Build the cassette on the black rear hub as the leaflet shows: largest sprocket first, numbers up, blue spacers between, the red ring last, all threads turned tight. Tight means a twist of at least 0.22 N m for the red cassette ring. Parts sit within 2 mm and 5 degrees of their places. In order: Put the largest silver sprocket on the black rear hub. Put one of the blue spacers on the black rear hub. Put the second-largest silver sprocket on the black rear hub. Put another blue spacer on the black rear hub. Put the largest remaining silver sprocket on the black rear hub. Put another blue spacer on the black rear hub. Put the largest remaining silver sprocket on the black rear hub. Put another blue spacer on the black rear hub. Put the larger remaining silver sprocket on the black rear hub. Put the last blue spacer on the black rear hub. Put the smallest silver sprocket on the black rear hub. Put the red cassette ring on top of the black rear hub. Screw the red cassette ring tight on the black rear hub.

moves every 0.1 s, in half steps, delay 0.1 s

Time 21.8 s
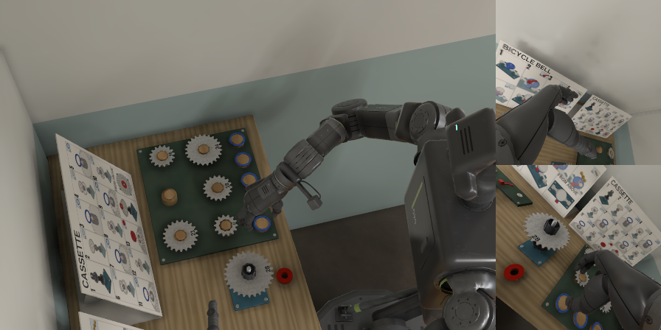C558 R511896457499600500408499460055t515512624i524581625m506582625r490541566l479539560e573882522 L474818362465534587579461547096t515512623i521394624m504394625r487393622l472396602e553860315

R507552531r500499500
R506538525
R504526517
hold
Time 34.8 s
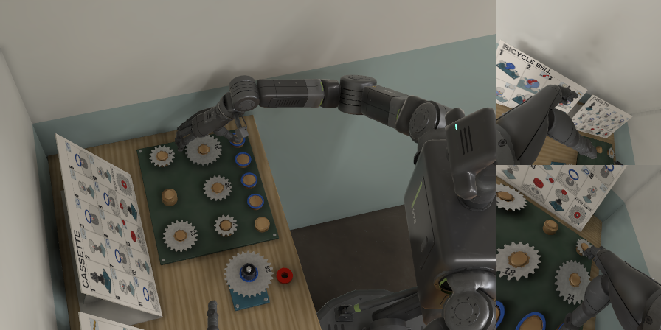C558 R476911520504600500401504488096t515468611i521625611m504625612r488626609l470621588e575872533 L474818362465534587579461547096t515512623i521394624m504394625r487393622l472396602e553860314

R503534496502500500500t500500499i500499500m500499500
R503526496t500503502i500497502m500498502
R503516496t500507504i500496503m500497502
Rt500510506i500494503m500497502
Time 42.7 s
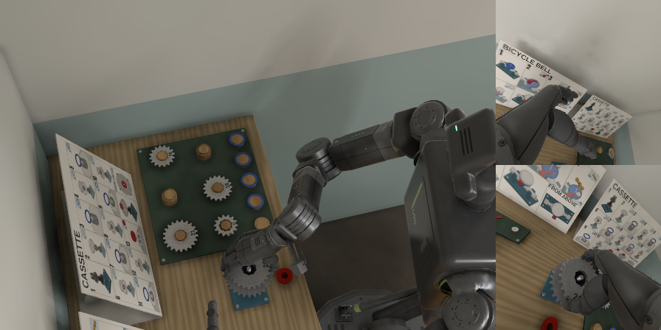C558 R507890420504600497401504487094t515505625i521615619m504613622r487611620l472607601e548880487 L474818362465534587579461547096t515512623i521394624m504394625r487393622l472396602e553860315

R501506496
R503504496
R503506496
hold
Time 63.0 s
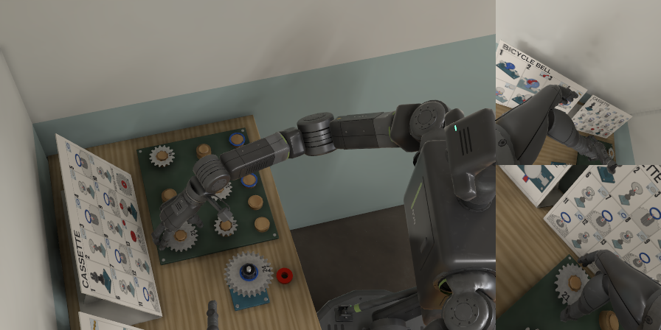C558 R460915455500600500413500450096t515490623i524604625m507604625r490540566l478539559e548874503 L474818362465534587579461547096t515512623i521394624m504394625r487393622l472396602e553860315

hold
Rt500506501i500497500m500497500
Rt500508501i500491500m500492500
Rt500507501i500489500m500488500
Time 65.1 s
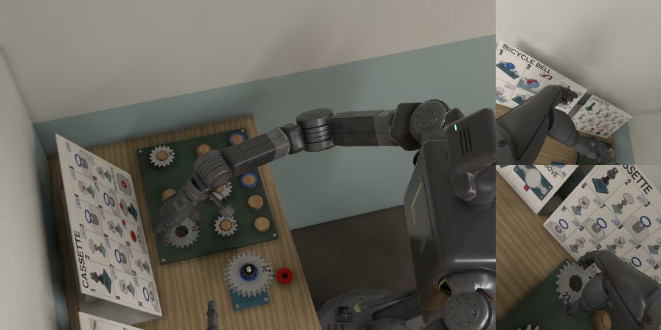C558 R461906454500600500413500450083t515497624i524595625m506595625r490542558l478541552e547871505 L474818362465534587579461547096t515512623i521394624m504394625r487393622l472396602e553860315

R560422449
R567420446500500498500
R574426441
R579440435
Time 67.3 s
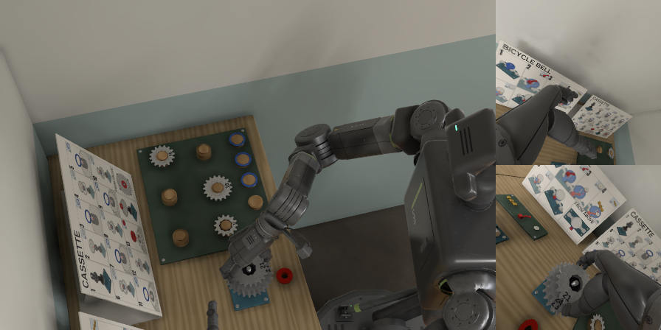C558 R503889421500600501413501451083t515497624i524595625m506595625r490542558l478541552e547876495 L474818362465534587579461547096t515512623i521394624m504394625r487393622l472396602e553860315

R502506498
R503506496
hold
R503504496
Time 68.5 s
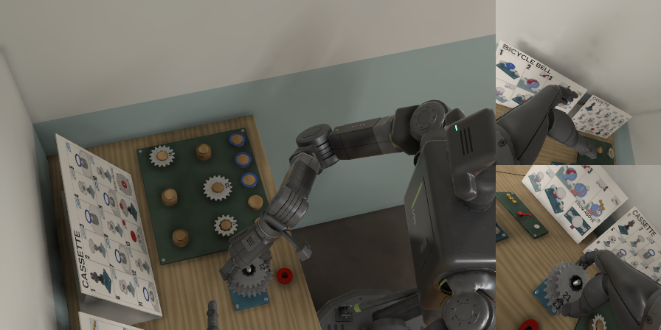C558 R503891421500600501413501451083t515497624i524595625m507595625r490542558l478541552e548877495 L474818362465534587579461547096t515512623i521394624m504394625r487393622l472396602e553860315

R503504496
R503508496
R502510498500498498500
R500508498t501506500i499496500m500498500
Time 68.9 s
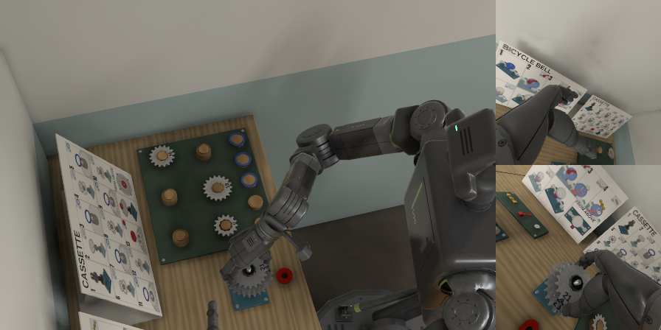C558 R503891421501600501413501451083t514497624i524595625m507595625r490542558l478541552e548877496 L474818362465534587579461547096t515512623i521394624m504394625r487393622l472396602e553860315

Rt500502500i500499500m500499500
Rt500499500i500501500m500501500
Ri500502500m500502500
Rt500499500i500502500m500502500
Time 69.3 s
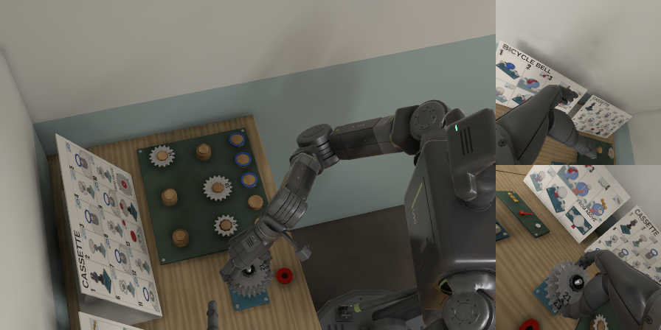C558 R503892421501600501413501450085t514496624i524596625m507596625r490542558l478541552e548877496 L474818362465534587579461547096t515512623i521394624m504394625r487393622l472396602e553860315

Rt500498500i500502500m500503500
Rt500496500i500505500m500505500r500500502l500500502
Rr500499504l500500503
Rt501499500m499503500r500500504l500500503
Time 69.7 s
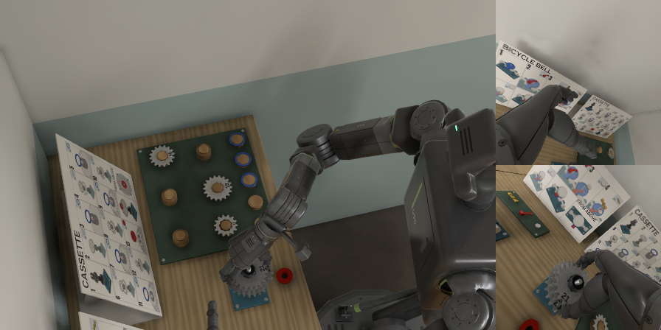C558 R503892421501600501413502450092t514493624i524600625m507600625r490542558l478541552e548877496 L474818362465534587579461547096t515512623i521394624m504394625r487393622l472396602e553860315

Rt501500500r500501503l501498505
Rr500500502l501498503
Rr500500502l501499503
hold
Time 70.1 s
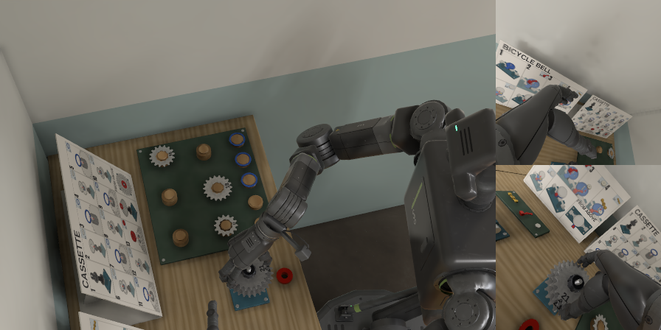C558 R503892421501600501413502450096t515492624i524602625m506602625r490542564l479539559e548877496 L474818362465534587579461547096t515512623i521394624m504394625r487393622l472396602e553860315

Rr500499501
Rr500499501l500500501
hold
R503496496r500499501
R502486498
R503474496r500499501e496486524
R503464496
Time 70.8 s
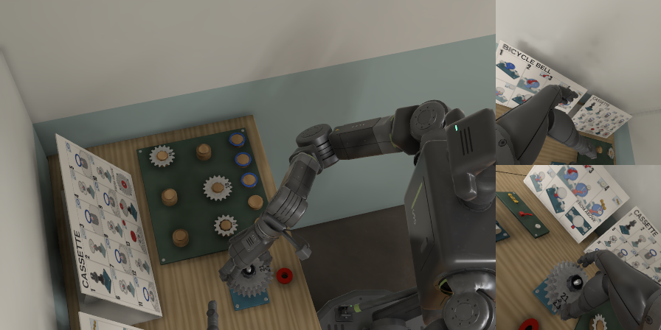C558 R503889421501600501413501450096t515492624i524602625m506602625r490540565l479539560e547876496 L474818362465534587579461547096t515512623i521394624m504394625r487393622l472396602e553860315

R502458512500502500500t500507500i500493500m500494500
R500454538500504500500t500512500i500488500m500489500
R499464573500508500500t500512500i500488500m500488500
R499480601500512500500t500511500i500488500m500488500
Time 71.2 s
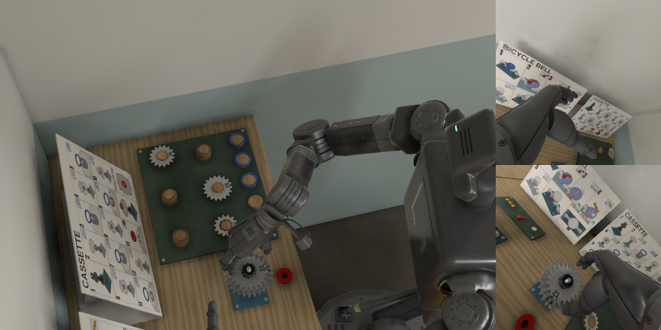C558 R503882425501600501412501452078t515501624i524592625m506594625r490540566l479539560e545873497 L474818362465534588579461547096t515512623i521394624m504394625r487393622l472396602e553860315

R500502619500518500500t500506500i500494500m500489500
R499514623500524500500t500506500i500495500m500495500
R498524621502528502500t500501500i500499500m501500500
R498532619502530502500t500505500i500497500m500499500r500500499l500500499
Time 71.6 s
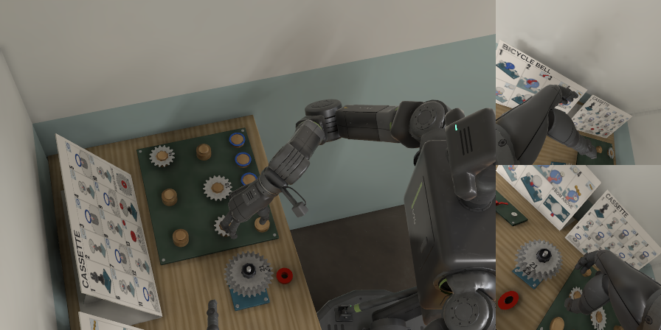C558 R502883451501600500406501465059t515510624i524584625m506584625r490540566l479539560e556872517 L474818363465534587579461547096t515512623i521394624m504394625r487393622l472396602e553860315

R498540617502530502500t500501500m500498500r500500501l500499500
R498544617500532500500t500502500m500498500r500501500
R499544615500532500500t500507500i500496500m500496500r500501498l501500498
R499546615500530502500t500502500i500499500m500499500r500500499l501500500
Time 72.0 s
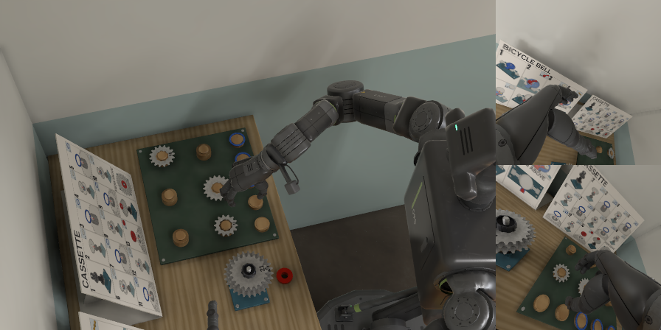C558 R501890473500600500401500485053t515513624i524581625m506581625r490541565l478539559e571871531 L474818362465534588579461547096t515512623i521394624m504394625r487393622l472396602e553860315

R499546615502528502500t500499500i500501500r500499501
R499546615502526502500i500502500e593454569
R499544611500524500500r500500501
R498544605500520500500
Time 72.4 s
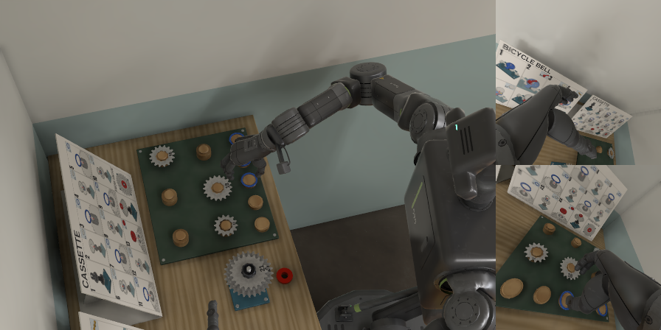C558 R501899496499600500400499502054t515513624i524581625m506581625r490540566l479539559e585866542 L474818362465534588579461547096t515512623i521394624m504394625r487393622l472396602e553860315

R500542593500514500500
R500538577
R499532557
R500526540
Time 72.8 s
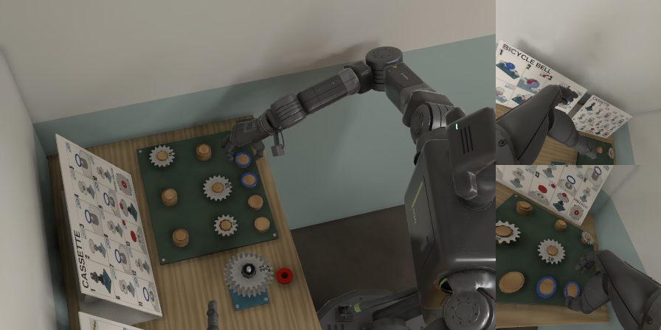C558 R500905511499600500400499508054t515513624i524581625m506581625r490540566l479539559e592861546 L474818362465534588579461547096t515512623i521394624m504394625r487393622l472396602e553860315

R500518524
hold
hold
hold
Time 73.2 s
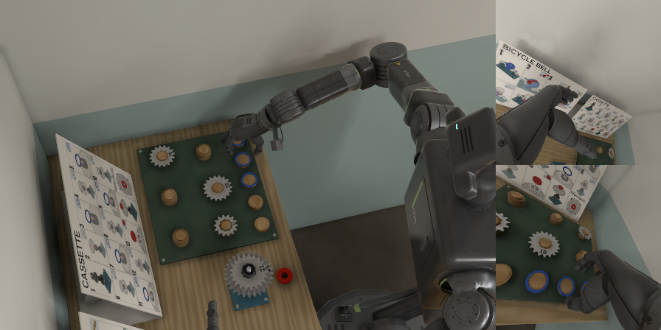C558 R500908515499600500400499508054t515513624i524581625m506581625r490540566l479539559e595859548 L474818362465534587579461547096t515512623i521394624m504394625r487393622l472396602e553860314

hold
hold
R501502494
hold
hold
R501502494
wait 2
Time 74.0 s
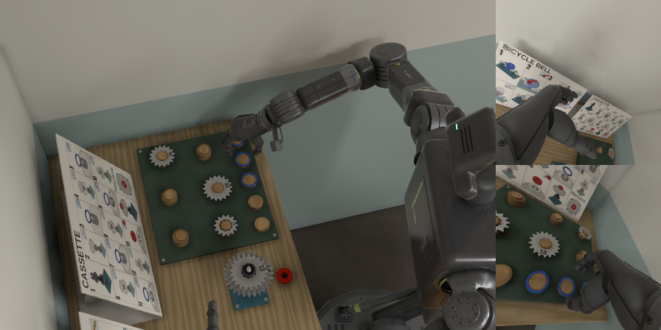C558 R500908515499600500400499508054t515513624i524581625m506581625r490540566l479539559e594859548 L474818362465534587579461547096t515512623i521394624m504394625r487393622l472396602e553860314

R503516496
R503530494
R503542494
R501540494
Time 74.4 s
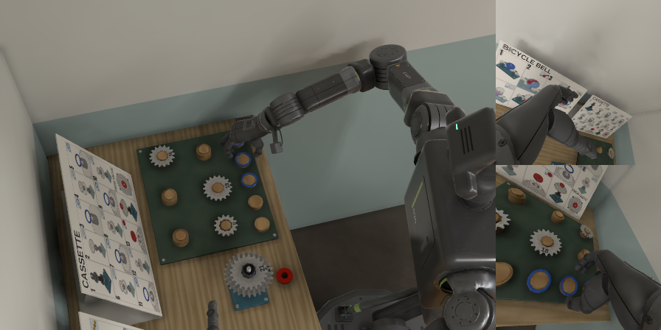C558 R500912515499600500400499508054t515513624i524581625m506581625r490540566l479539559e595861547 L474818362465534587579461547096t515512623i521394624m504394625r487393622l472396602e553860314

R501534496
R503526496
R503514496
hold
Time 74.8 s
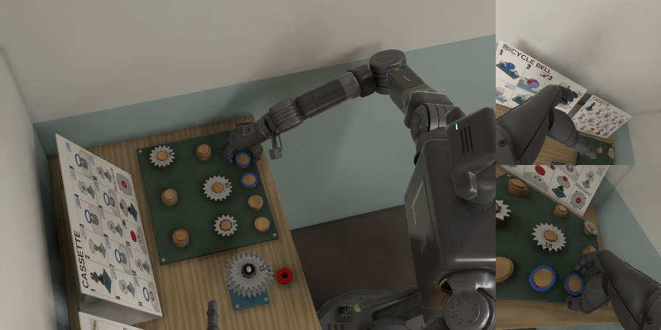C558 R500917515499600500400499508054t515513624i524581625m506581625r490540566l479539559e595863546 L474818362465534587579461547096t515512623i521394624m504394625r487393622l472396602e553860315

hold
Rt500503500i500497500m500497500
Rt500505500i500495500m500495500
Rt500505500i500495500m500495500
Rt500504500i500495500m500495500
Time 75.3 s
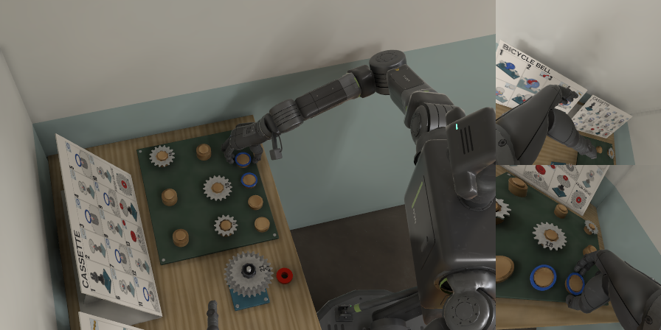C558 R500917515499600500400499508047t515516624i524578625m506578625r490540566l479539559e595863545 L474818362465534587579461547096t515512623i521394624m504394625r487393622l472396602e553860315

Rt500504500i500496500m500496500
Rt500502500i500499500m500499500r500500499
Rr500500498l500501498
Rt500504500i500499500m500498500r500500497
hold
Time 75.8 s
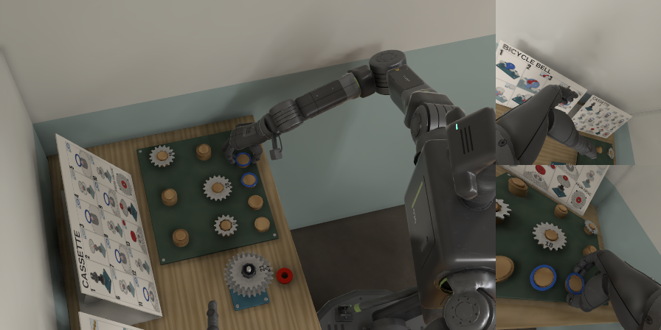C558 R500917515499600500400499508042t515518625i524575625m506575625r490540565l479539558e595863545 L474818362465534587579461547096t515512623i521394624m504394625r487393622l472396602e553860315

Ri500498500l500500499
Rt500503499r500501499
Rm500498499
R501498496
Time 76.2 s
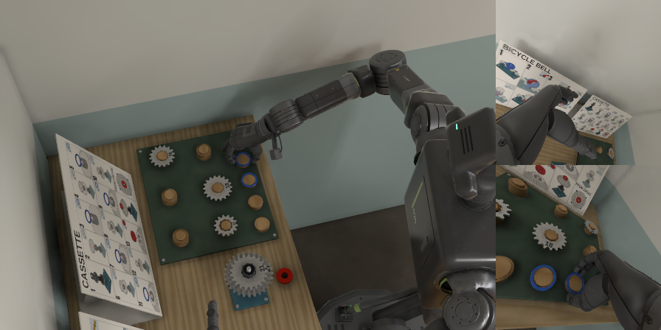C558 R500917515499600500400499508041t515519625i524574626m506574626r490541563l479540557e595863545 L474818362465534587579461547096t515512623i521394624m504394625r487393622l472396602e553860315

R501490496
R501478494
R503464490
R504454476500498500500
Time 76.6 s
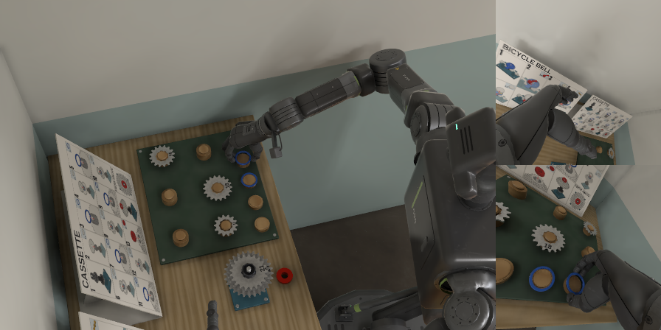C558 R500914515499600500400499508041t515518624i524574626m506574625r490541563l479539557e595862546 L474818362465534587579461547096t515512623i521394624m504394625r487393622l472396602e553860315

R502448460500494500500
R502448434500488500500
R503452412500482500500
R504456395502476498500
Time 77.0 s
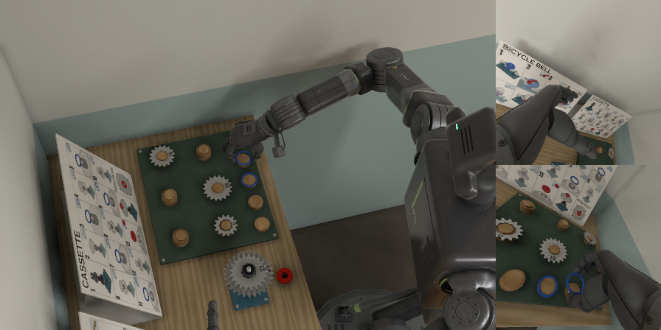C558 R500904505498600500400498502041t515518624i524574626m506574625r490541563l479539557e590863545 L474818362465534587579461547096t515512623i521394624m504394625r487393622l472396602e553860314

R505460387502474498500
R505462385500470498500
R505462385500468500500
R505460385500468500500
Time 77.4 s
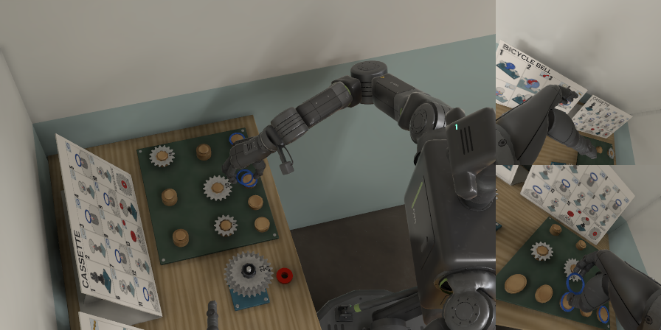C558 R501896484499600501401499484041t515518624i524574626m506574625r490541563l479539557e580868538 L474818362465534587579461547096t515512623i521394624m504394625r487393622l472396602e553860315

R506460384500466498500
R505462385500468498500
R505462385500468498500
R506462384500470500500
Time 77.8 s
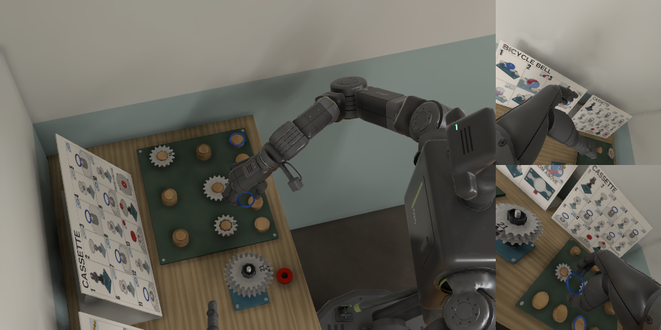C558 R502888463499600501407500463041t515518624i524574626m506574625r490541563l479539557e566871527 L474818362465534587579461547096t515512623i521394624m504394625r487393622l472396602e553860315

R506464384500470500500
R506472384500474500500
R506480382500478498500
R505492385500484498500
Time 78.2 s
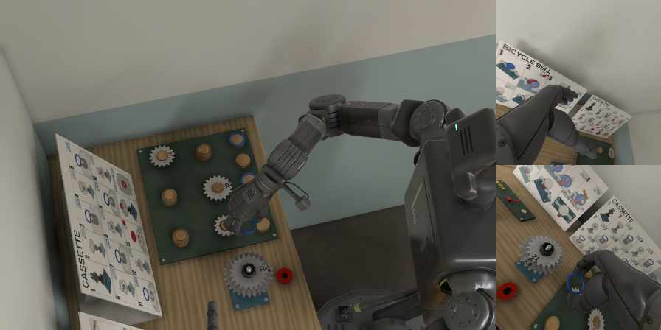C558 R503882442500600501415500447041t515518624i524574626m506574625r490541563l479539557e552872512 L474818362465534587579461547096t515512623i521394624m504394625r487393622l472396602e553860315

R504500393498490500500
R506512410
R505520428
R504528450
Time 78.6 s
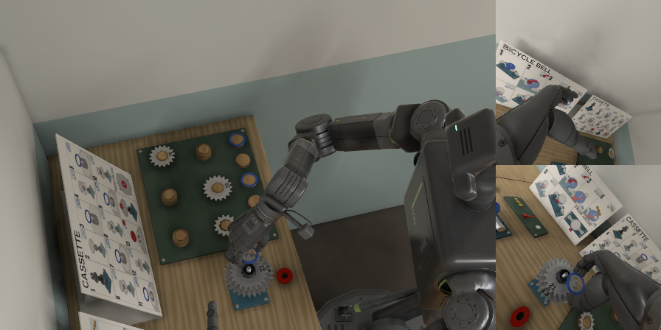C558 R503883426500600501417500444041t515518624i524574626m506574625r490541563l479539557e547873501 L474818362465534587579461547096t515512623i521394624m504394625r487393622l472396602e553860315

R502530472
R502526486500500500500
hold
hold
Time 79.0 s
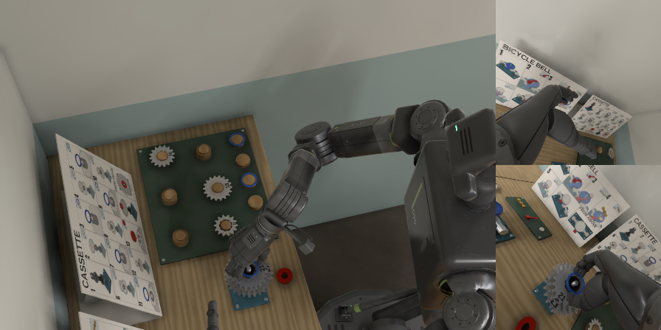C558 R504888421500600501417500444041t515518624i524574626m506574625r490541563l479539557e547876496 L474818362465534587579461547096t515512623i521394624m504394625r487393622l472396602e553860315

hold
hold
hold
R502502500
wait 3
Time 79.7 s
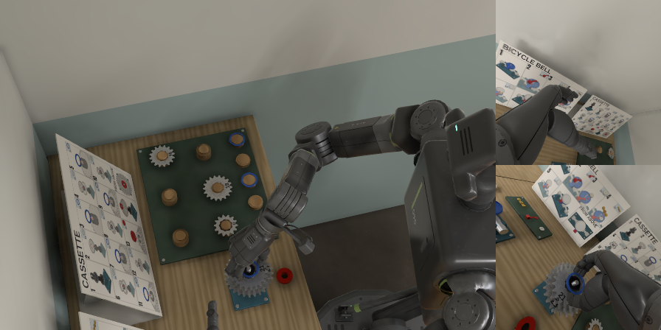C558 R504888421500600501417500444041t515518624i524574626m506574625r490541563l479539557e547876497 L474818362465534587579461547096t515512623i521394624m504394625r487393622l472396602e553860315

hold
R500502498496500499500
R498504498494500499500
R498508498494500499500
R501508496
